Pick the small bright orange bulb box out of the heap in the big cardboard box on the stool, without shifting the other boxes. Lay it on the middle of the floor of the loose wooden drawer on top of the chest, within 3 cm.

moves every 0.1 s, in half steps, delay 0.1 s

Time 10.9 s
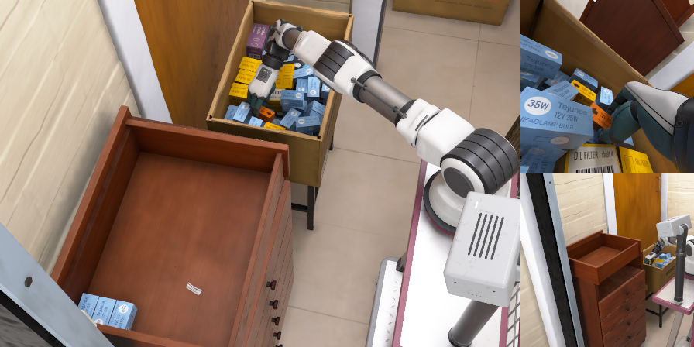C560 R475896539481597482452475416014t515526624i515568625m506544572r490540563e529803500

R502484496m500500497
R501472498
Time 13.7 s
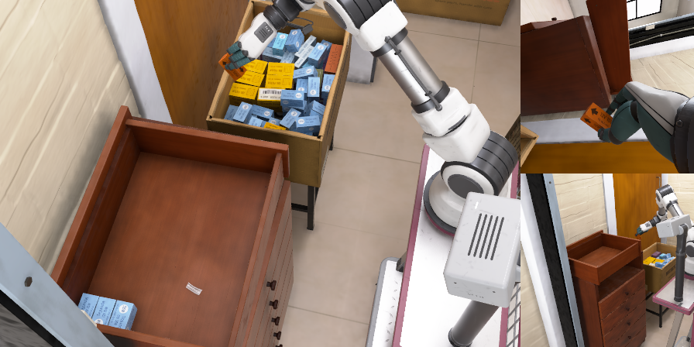C560 R462806512428568510468480408014t515526624i515568625m506544566r490541559e530714467

R476410428514496513500
R475410423512496512500
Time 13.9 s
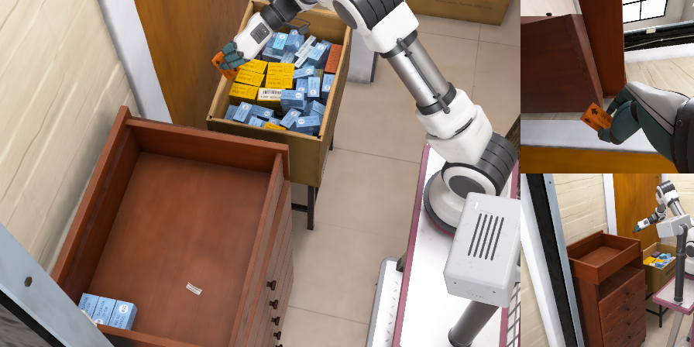C560 R459797504424564513469483406014t515526624i515568625m506544566r490541559e534707460

R475414423511496509500
R477416419510494507500
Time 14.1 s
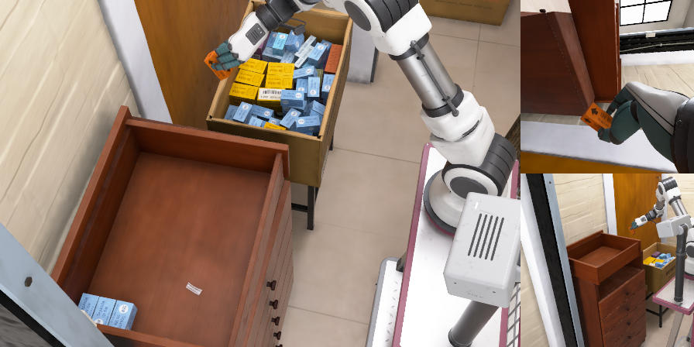C560 R457788497422560515471486405014t515526624i515568625m506544566r490541559e538700453

R478418413508494506500
R478426413506492505500
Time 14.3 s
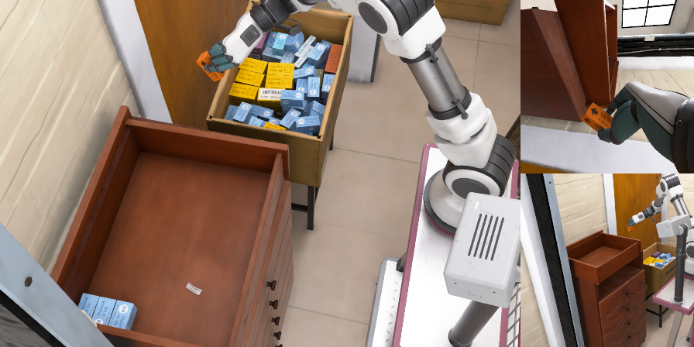C560 R454779488420558515474489404014t515526624i515568625m506544566r490541559e543695446

R477432409505492502500
R478436402504490502500
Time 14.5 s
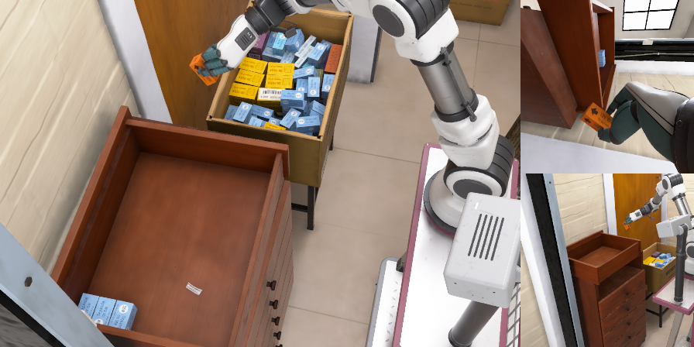C560 R451772480419556514477490403014t515526624i515568625m506544566r490541559e548691441

R479444396503488499500
R480454394502486496500
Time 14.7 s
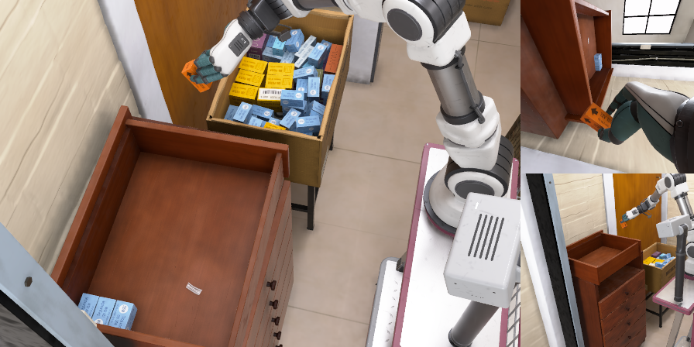C560 R449766469418556512480492402014t515526624i515568625m506544566r490541559e552688435

R479464390501486494500
R480476388498486490500
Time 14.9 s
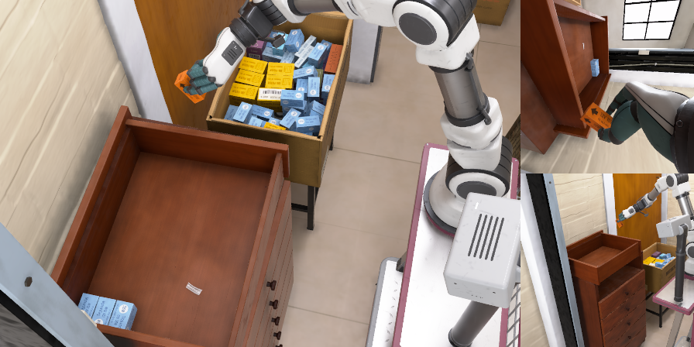C560 R447762458419558509484493401014t515526624i515568625m506544566r490541559e556686432

R478488387498484486500
R478498387497484483500
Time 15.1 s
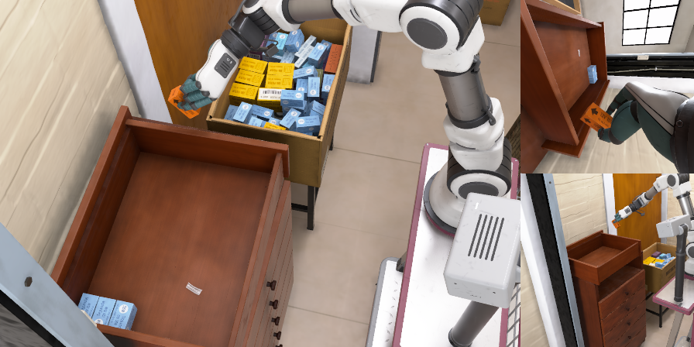C560 R444760447421561504489492401014t515526624i515568625m506544566r490541559e558684428

R479508385495486478500
R481516386494486475500e467510470
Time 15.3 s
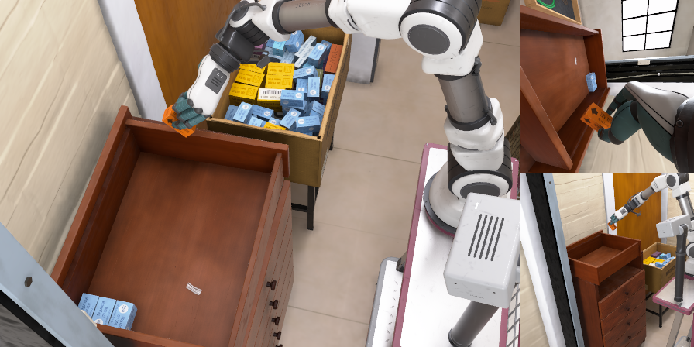C560 R442761435425566499494492401014t515526624i515568625m506544566r490541559e557685426

R481526391495488472500
R481536391495488467500
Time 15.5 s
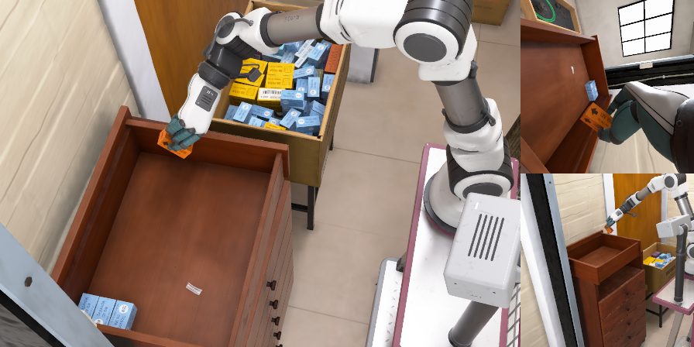C560 R440763423432573494498490401014t515526624i515568625m506544566r490541559e554685423

R484542399495492463500
R486546408498494462500
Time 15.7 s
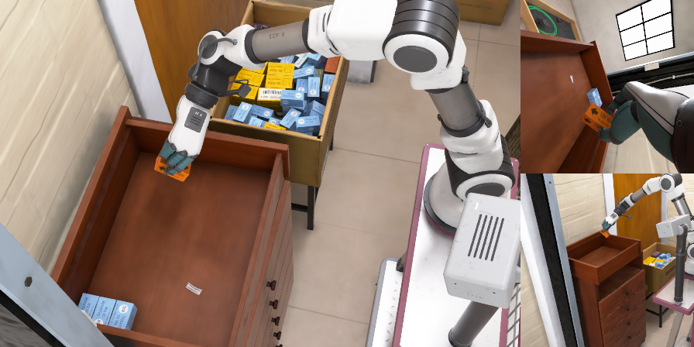C560 R439768412442581490500488401014t515526624i515568625m506544566r490541559e549687420

R489550418500498461500
R490550430502500461500
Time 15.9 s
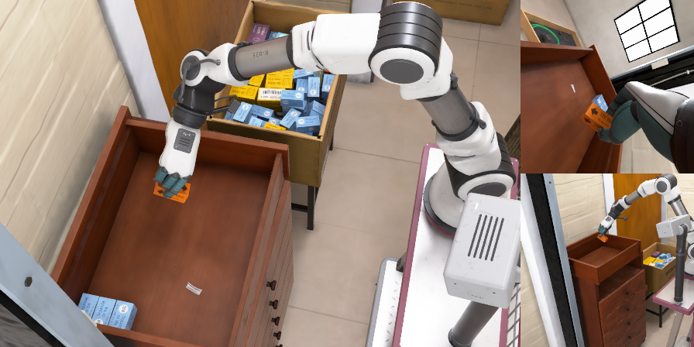C560 R437774403454588489500488401014t515526624i515568625m506544566r490541559e544690417

R492552439505502460500
R495550454506504463500
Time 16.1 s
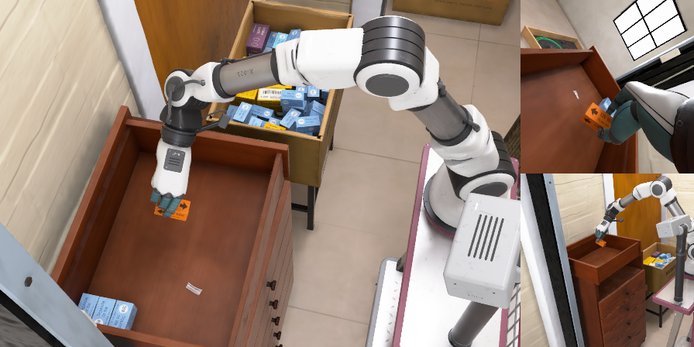C560 R437779396467594490498489401014t515526624i515568625m506544566r490541559e538694414

R496548465507506464500
R496544479508508467500
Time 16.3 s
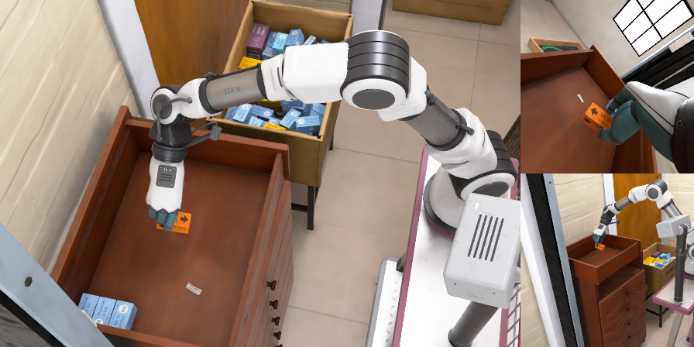C560 R437785392480598493495492400014t515526624i515568625m506544566r490541559e532697410

R497534488508506473500
R498522495507506484500
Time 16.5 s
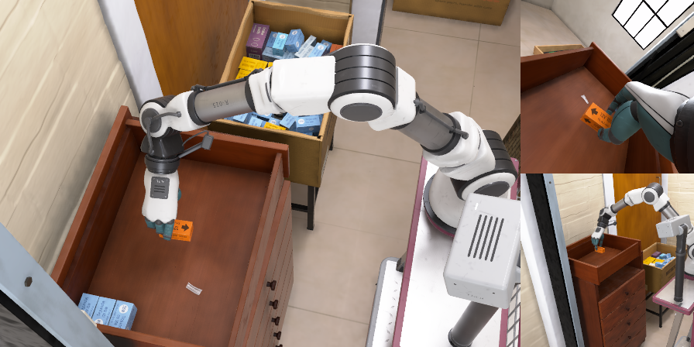C560 R436790390491600497492496400014t515526624i515568625m506544566r490541559e527701408

R501508498504504491500
R503500499
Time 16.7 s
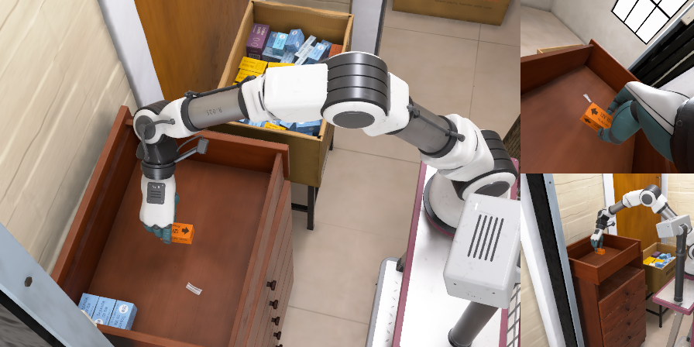C560 R436792390496600498490498400014t515526624i515568625m506544566r490541559e524704406

hold
hold
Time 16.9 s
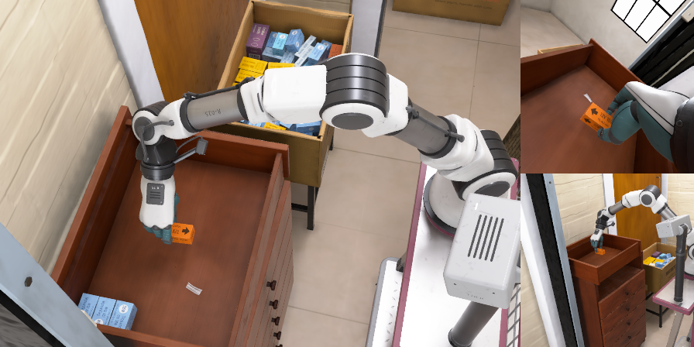C560 R436792390498600499490499401014t515526624i515568625m506544566r490541559e524704406

R499520497502500501500
R497544497
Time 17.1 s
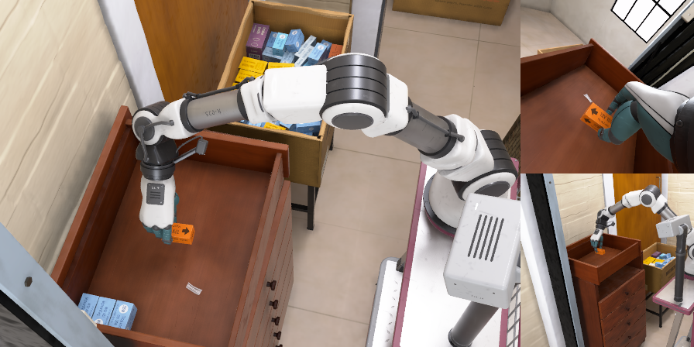C560 R436792390497600499490499401014t515526624i515568625m506544566r490541559e524704406

R496554494504500502500
R499550497
